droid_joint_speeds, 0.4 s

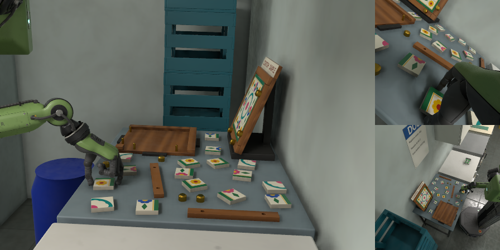R joints -33 12 131 -62 20, 305 -201 855, 1 3 -100, 99 -16 0, 37, tips 17 11 125, 16 83 126, 6 44 72, -10 40 64. Torso joints 791. Base. Camera 243 -1159 1283, 28 92 -27, 96 -28 3

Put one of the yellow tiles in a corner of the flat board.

[0.01, 0.03, 0.11, -0.13, 0.02, 0.85, -0.001, 0.037, -0.008, 0.001, -0.039, -0.009, 0.000, 0.000, -0.007, 0.000, 0.000, -0.006, 0.000, 0.000, 0.000, 0.000]
